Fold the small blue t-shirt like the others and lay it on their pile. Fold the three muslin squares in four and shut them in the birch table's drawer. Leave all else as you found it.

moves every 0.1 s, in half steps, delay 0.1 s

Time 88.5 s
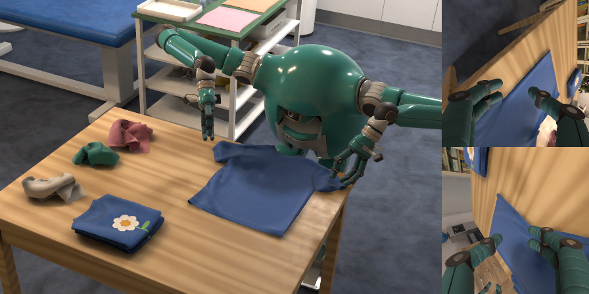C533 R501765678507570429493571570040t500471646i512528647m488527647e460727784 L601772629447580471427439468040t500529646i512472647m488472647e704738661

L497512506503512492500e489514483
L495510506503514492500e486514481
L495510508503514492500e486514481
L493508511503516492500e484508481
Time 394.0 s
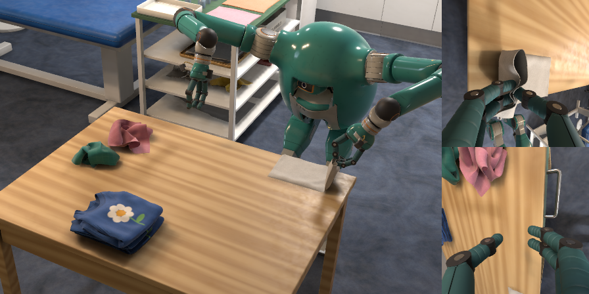C533 R485765727481591463542542581039t500472646i512527647m488527647e475723819 L602772656449586503421453540000t500505642i512493644m488493645e693715697

L477478512488500475500
L477478512488500475500e461480491
L477478512486500475500e461488489
L477478512486500477500e457486490
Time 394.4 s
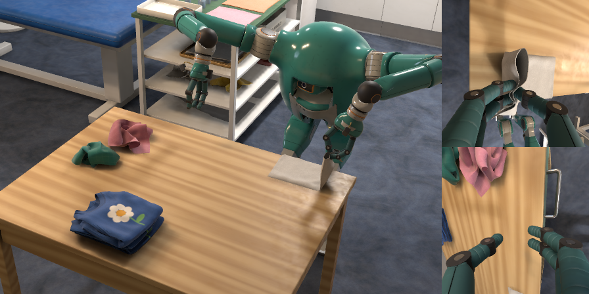C533 R485765727481591463542542581039t500472646i512527647m488527647e475723819 L598768659466594494414472543000t500505642i512493644m488493645e685710695

L475480512488500477500e451480492
L475484512488500475500e445482493
L473490514488500475500e443486493
L473494514488500475500e441486495
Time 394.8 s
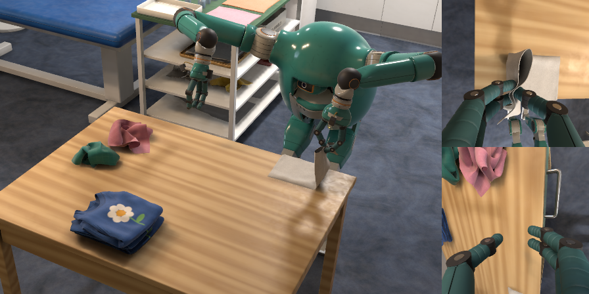C533 R485765727481591463542542581039t500472646i512527647m488527647e475723819 L593765661481597486411490545000t500505642i512493644m488493645e676707694

L471498515488500475500e436480499
L471502515486500475500
L469508517486500475500
L467514517488500477500
